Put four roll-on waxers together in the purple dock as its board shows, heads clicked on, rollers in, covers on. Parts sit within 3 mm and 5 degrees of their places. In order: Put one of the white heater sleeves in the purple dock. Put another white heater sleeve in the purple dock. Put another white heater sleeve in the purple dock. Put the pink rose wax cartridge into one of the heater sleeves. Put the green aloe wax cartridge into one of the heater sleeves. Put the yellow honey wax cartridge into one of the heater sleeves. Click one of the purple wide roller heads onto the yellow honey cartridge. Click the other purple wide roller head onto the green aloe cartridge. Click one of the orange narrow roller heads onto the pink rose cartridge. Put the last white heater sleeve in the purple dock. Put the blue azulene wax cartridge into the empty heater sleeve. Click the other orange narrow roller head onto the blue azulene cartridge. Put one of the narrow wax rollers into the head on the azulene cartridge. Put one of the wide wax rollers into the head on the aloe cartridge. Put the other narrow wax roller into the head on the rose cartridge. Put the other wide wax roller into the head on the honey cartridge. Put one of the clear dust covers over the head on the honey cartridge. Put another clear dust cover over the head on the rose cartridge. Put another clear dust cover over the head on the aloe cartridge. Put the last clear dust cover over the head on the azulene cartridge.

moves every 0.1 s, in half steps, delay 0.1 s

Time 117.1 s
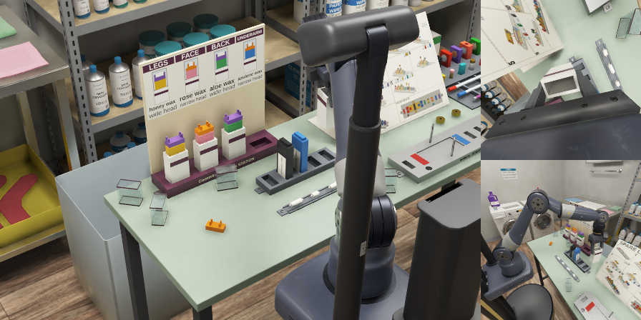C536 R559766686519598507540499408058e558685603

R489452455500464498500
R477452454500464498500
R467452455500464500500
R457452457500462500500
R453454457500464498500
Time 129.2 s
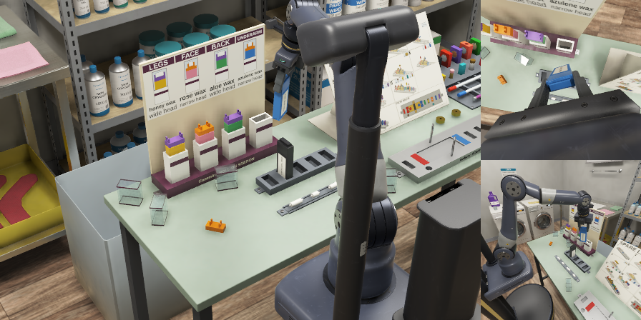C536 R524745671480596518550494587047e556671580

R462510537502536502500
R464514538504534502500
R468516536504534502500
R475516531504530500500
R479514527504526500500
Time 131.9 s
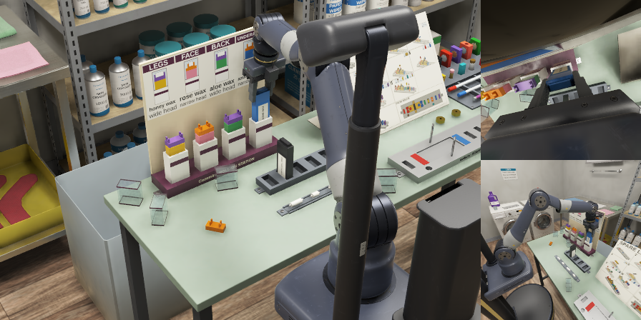C536 R512766687490598515582500557047e545687602

R502558500
R502542498
R502526498
R502512498
hold
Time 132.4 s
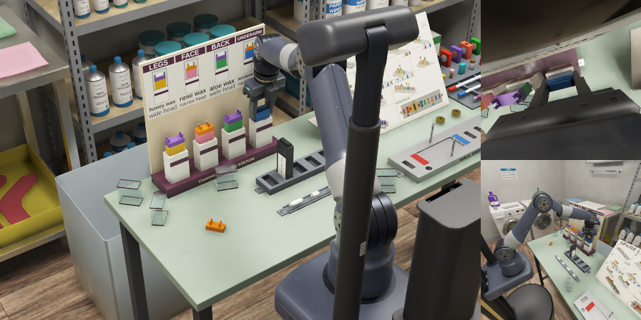C536 R512780688490598515582500557047e544690605

hold
R500500498500500500514
hold
hold
hold
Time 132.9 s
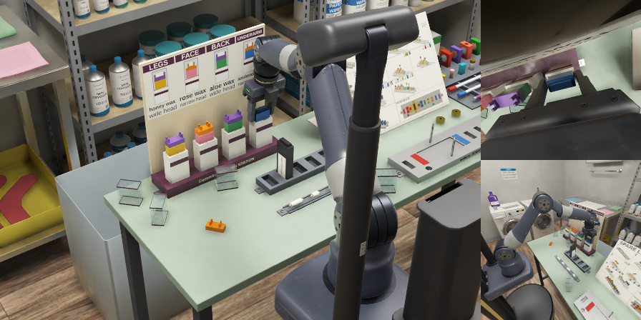C536 R512780688490598514582500557061e543691606

R502498498
hold
hold
R502482500
R502466500
R502458498
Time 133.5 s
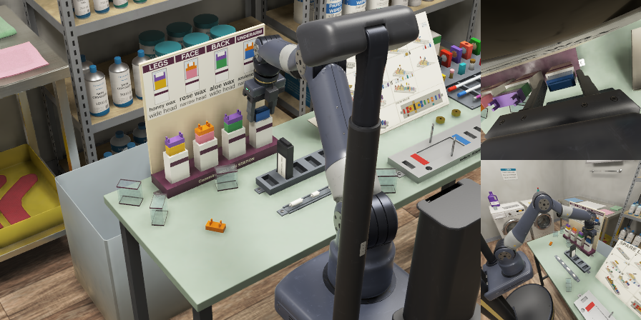C536 R512779688490598514582500557061e544690605

R505462489500504500509
R510466467500510500500
R511478440500518500500
R499492418500524500500
R483508405500528500500
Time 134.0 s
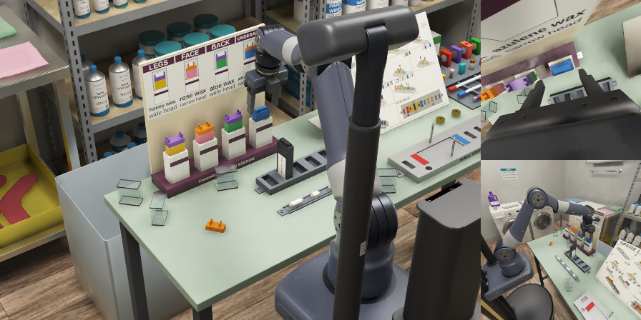C536 R513770681491598516586500551070e546683598

R471520403500528500500
R465526403498528500500
R461528408498526500500
R459530408500526500500
R459530408500526500500
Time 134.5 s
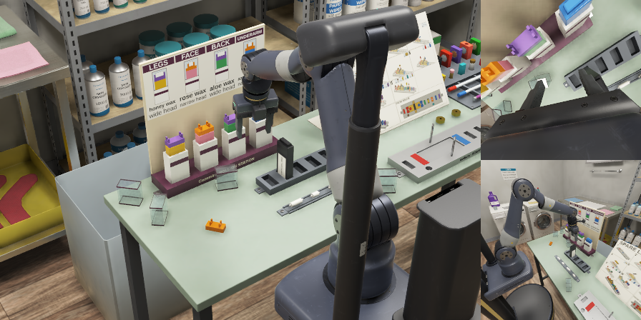C536 R505776655495598517596500527070e544675583

R459532406498526500500
R459532408498526502500
R461530408500526502500
R461530408500526500500
R459532408498526500500
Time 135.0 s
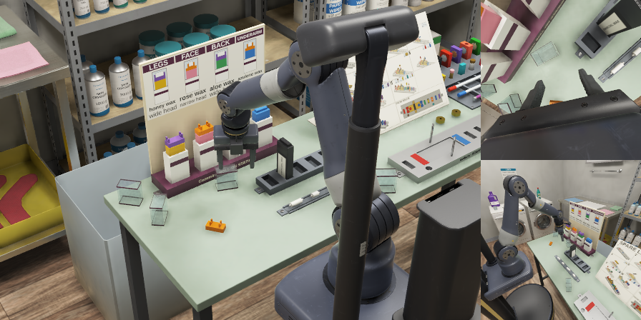C536 R494784630500598518600500502070e538672573

R462534410498526500500
R464536412500528500500
R470538427500526502500
R476540446498520502500
R488534469498514502500
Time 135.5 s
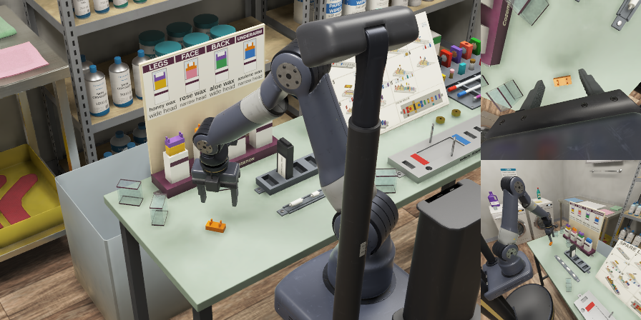C536 R484794606504598518597500478070e529674567

R497526488498508500500
R502514498
hold
R502500500
hold
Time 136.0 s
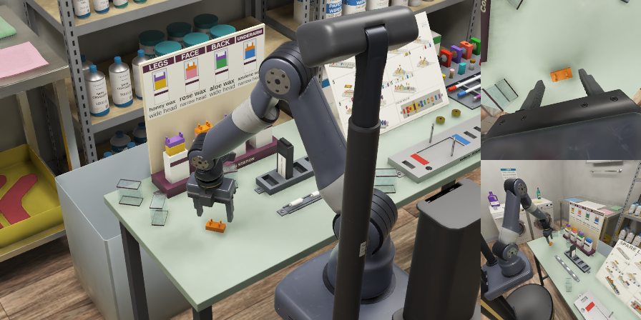C536 R482800602505598516596500471070e524676567

hold
hold
hold
R502498502
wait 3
R502510500
R502522500
R502532500
R502536500500500500483
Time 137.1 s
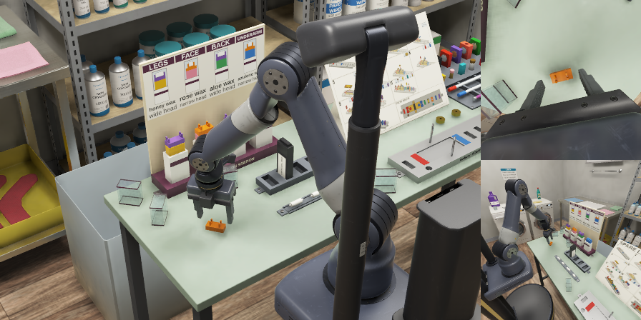C536 R482803602505599516596500471070e523677568

R502528502
R502520500
hold
R502502500
hold
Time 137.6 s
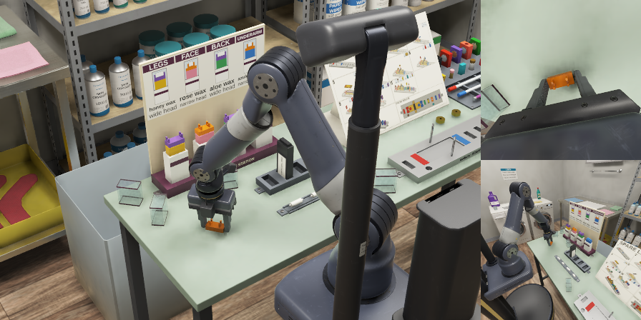C536 R482810602505599516596500471053e518681571

R502498500500500502486
hold
hold
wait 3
R502484504500498500500
R505466509500494500500
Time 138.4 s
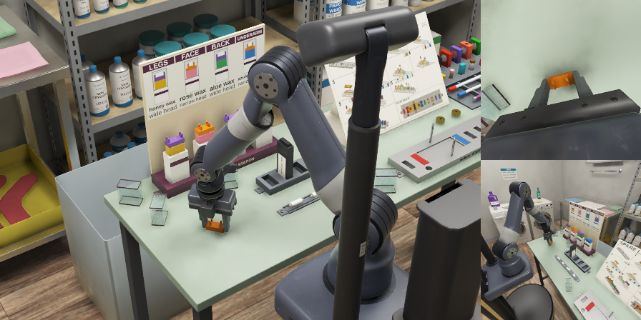C536 R482809602504599517596500471047e519681571

R516450534500486500500
R529442561500478500500
R537444576500474500500
R540448584502474500500
R540452588502476498500
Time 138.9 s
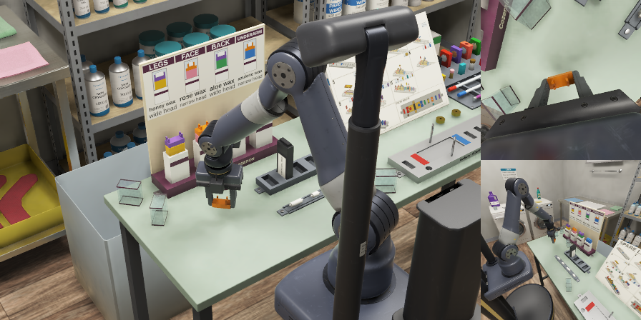C536 R487797614502599517599501486047e529675571

R542454590502474498500
R542456588500474500500
R542454588500474500500
R540454588502474500500
R540456588502474500500
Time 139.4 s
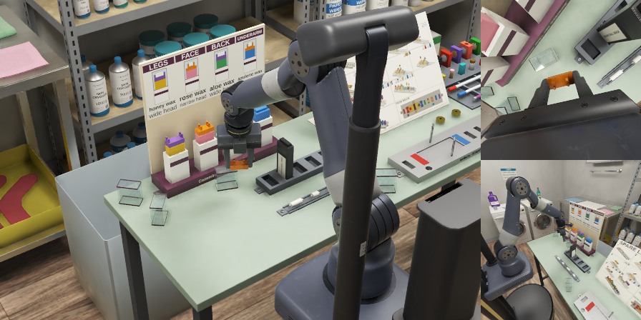C536 R498784638498599517599500510047e539673577

R542456586500476500500
R542454588500476500500
R540454588502474500500
R538458588502474500500
R532464591502472498500
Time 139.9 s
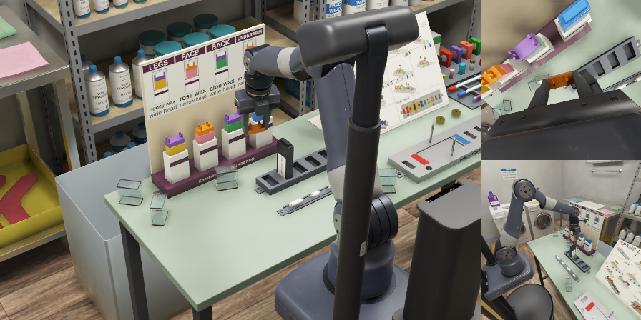C536 R509772663494598516594500534047e545676586

R525474592500472500500
R509490579500476500500
R495504563502480500500
R490510537502488500500
R494512517502494500500
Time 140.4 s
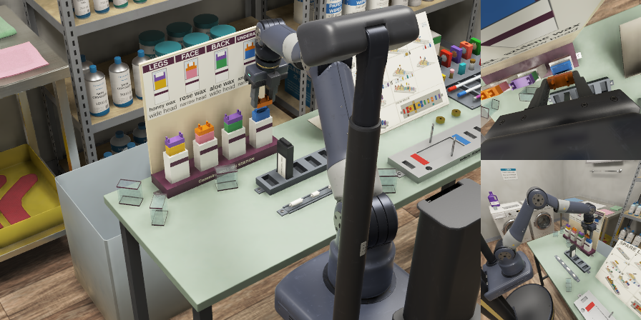C536 R513767685491599514584500555047e545686601

R498508504
R500504500
R500502498
hold
hold
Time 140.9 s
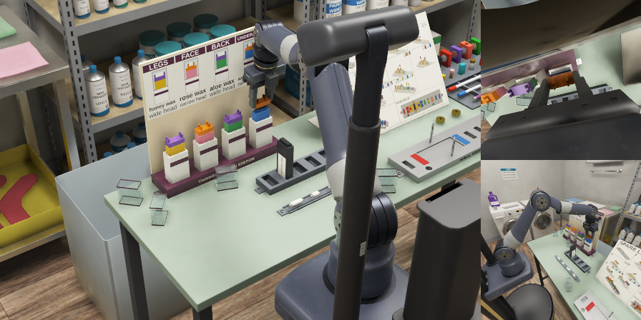C536 R512769688490598515582499557047e544688603

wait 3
R502498498
hold
hold
R502504498
R502510498
R502512498
R502510498
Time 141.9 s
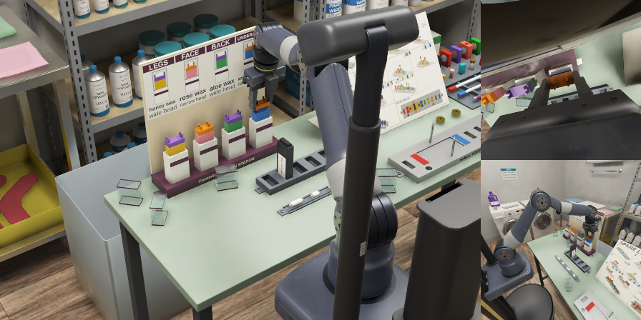C536 R512771688490598515582499557047e544688603

R502510498
R502512498
R502520498
R504528498
R504534498
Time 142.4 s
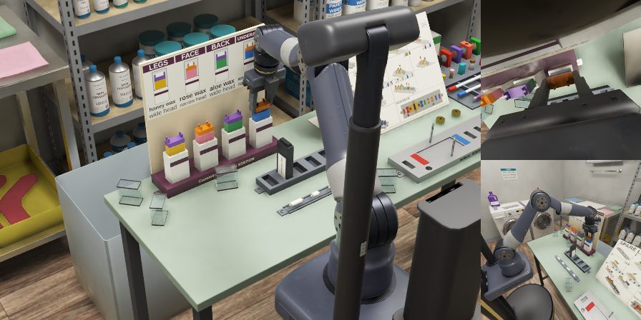C536 R512772688490598516582499557047e544688604

R502538498
R502542498
R502534498
R502524498
R502512498
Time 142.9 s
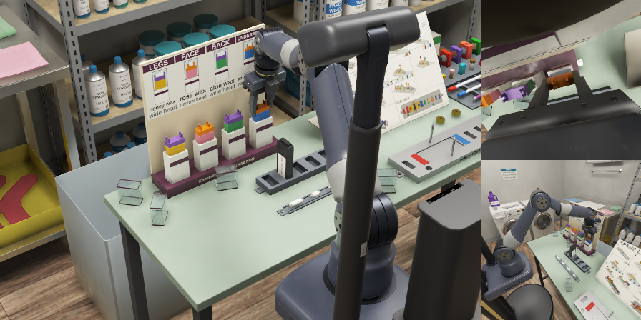C536 R512774688489598516582499557048e544689604

R502498498
R502486498
R502476498
R502474498
R502482498
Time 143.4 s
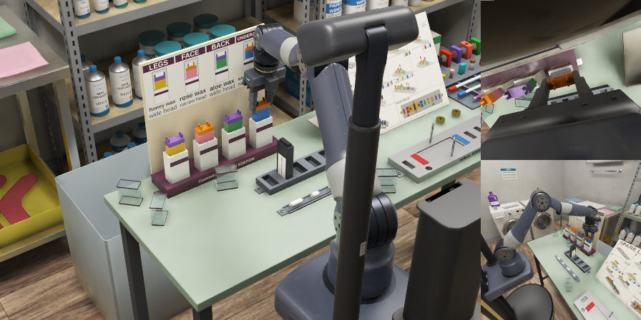C536 R512771688490598515582499557047e544688603

R502490498
hold
hold
hold
R502508498
R502520498
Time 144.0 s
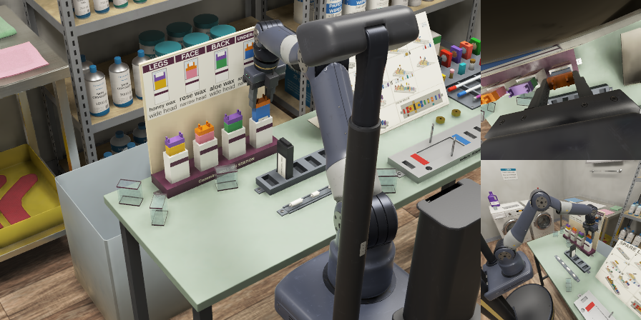C536 R512769688490598515582499557047e544688603

R500522498
R500516498500500500514
R502508498
hold
hold
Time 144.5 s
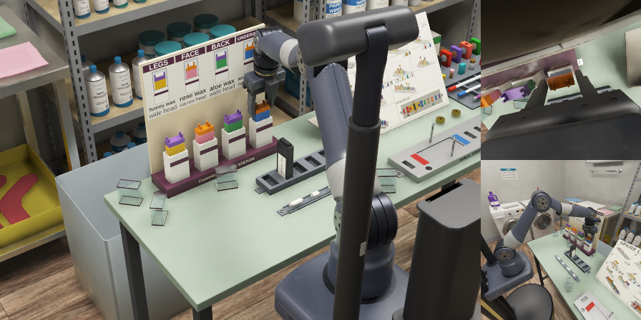C536 R512774688490598515582499557061e544689604

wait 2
R502480498
R502464498500498500460
R509458493500488500460
R521464486498478498464
R534482478498470496500
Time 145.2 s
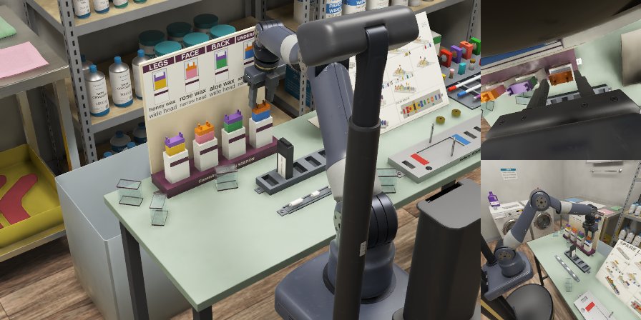C536 R512768687490598514580499560047e545687602

R545504471496464496500
R555518468496462498500
R558524465498462498500
R560528463498462496500
R560530463498462496500
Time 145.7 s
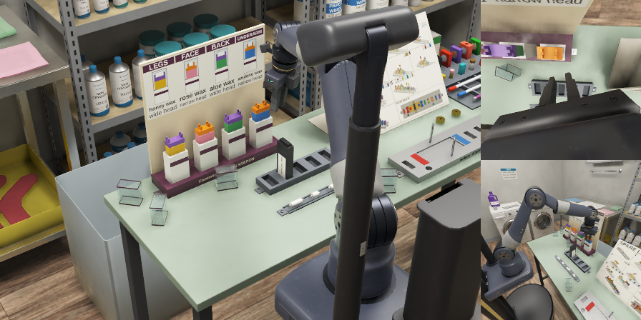C536 R525769680489599508556500583020e551682599

R562532463498462496500
R562532465500462496500
R562532463499462494500
R560530465499464494500
R562532463499462494500
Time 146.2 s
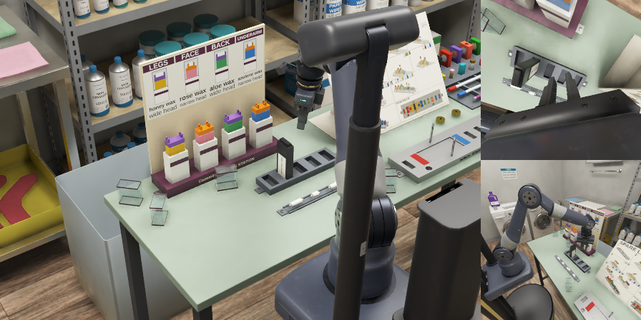C536 R541778670491600503523499597020e558679596

R562532463500462496500
R560532465500462496500
R562532465499462494500
R562532465499462494500
R559532467502462496500
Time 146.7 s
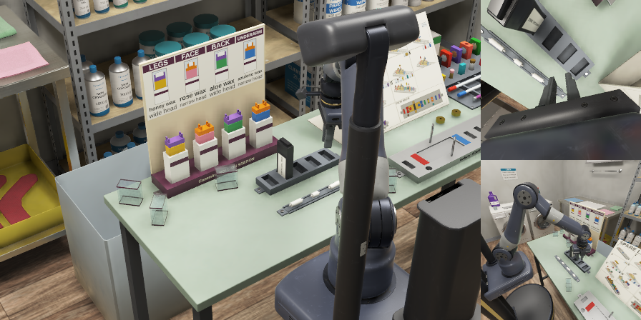C536 R558788660495600499487500599020e564678594

R555534468502462496500
R553538470502464496500
R544538477502468496500
R530534482502474496500
R515528488502482498500
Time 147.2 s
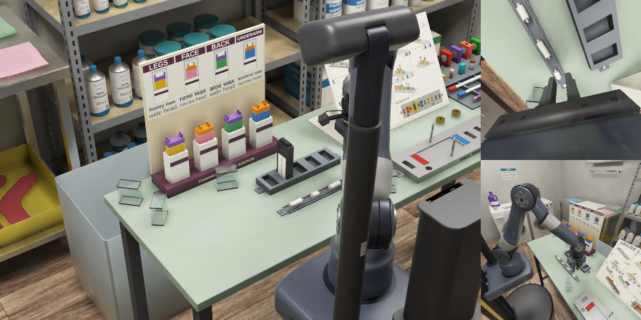C536 R573798653498600500454500589020e569679595

R506520495500490498500
R502512500
R500506500
hold
hold
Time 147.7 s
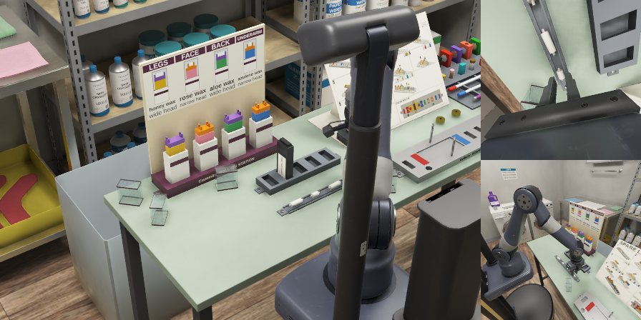C536 R575803651500600500446500584020e570680597

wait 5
R500512500
R500524500
R500526498500498500500
R500518498
R500510498
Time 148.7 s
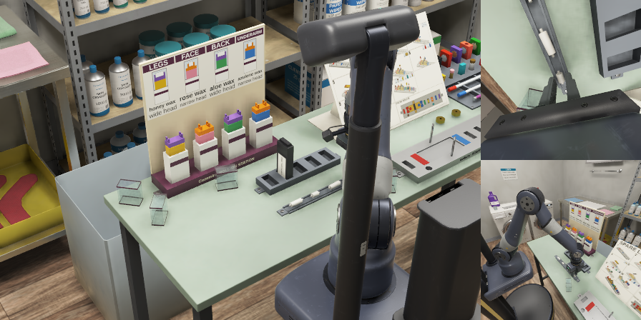C536 R575807651500600499446500584020e570682600

hold
hold
R500500500500500500488
hold
hold
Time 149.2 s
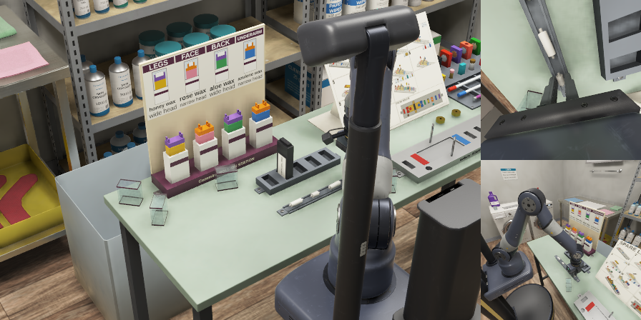C536 R575808651500600500445500584013e570683601

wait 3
R500486498502500502490
R494468503
R474450515504500504500
R451440528509500505500
R436438535509498505500
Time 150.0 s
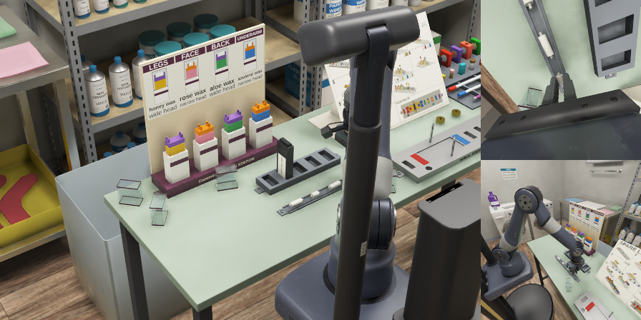C536 R572802653498600502446498584012e569680597

R426440543509498507500
R424446543511500507500
R424448543511500507500
R422446543509498507500
R423446545509498507500
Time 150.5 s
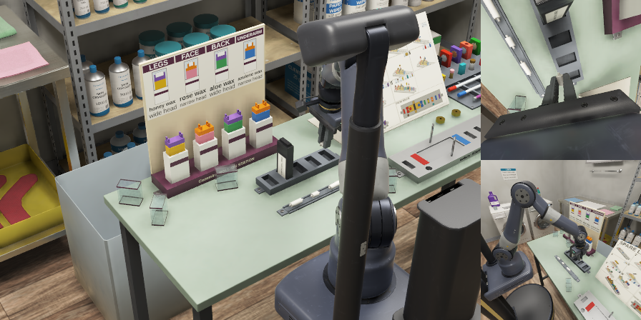C536 R553787664493599511445487583012e562677592

R424448543509498507500
R424448543511500507500
R424448543511500507500
R422448543509498507500
R422450543509498507500
